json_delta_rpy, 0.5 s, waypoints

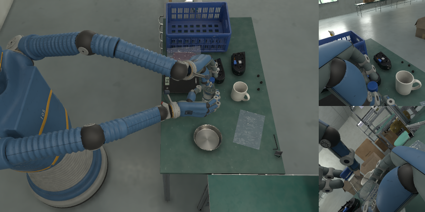R 1007 186 856, 53 83 -19, 84 -54 1, 52, tips 28 36 197, 37 114 200, 8 114 199, -22 112 193. L 1006 190 959, 41 -3 -91, -27 -96 -9, 36, tips 28 -44 198, 42 -105 200, 11 -108 199, -19 -66 100. Camera 797 -665 2124, -4 51 -86, 100 2 -4

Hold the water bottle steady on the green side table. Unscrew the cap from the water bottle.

{"right": {"position": {"x": -0.2, "y": 0.0, "z": -3.4}, "rotation": {"roll": -0.1, "pitch": 0.3, "yaw": 0.1}, "grip": 0.25, "thumb": {"thumb_x": -1.2, "thumb_y": 34.3, "thumb_z": -9.0}, "index": {"index_x": -0.1, "index_y": -20.8, "index_z": -5.0}, "middle": {"middle_x": -0.5, "middle_y": -10.2, "middle_z": -3.0}, "ring": {"ring_x": 0.2, "ring_y": -4.4, "ring_z": -1.0}}, "left": {"position": {"x": 0.8, "y": 2.4, "z": 0.1}, "rotation": {"roll": 0.0, "pitch": 0.1, "yaw": -22.5}, "grip": 0.26, "thumb": {"thumb_x": -0.8, "thumb_y": 2.9, "thumb_z": 0.4}, "index": {"index_x": 0.1, "index_y": -2.4, "index_z": 0.6}, "middle": {"middle_x": -0.2, "middle_y": -0.2, "middle_z": 0.7}, "ring": {"ring_x": 0.3, "ring_y": 1.4, "ring_z": 5.8}}}
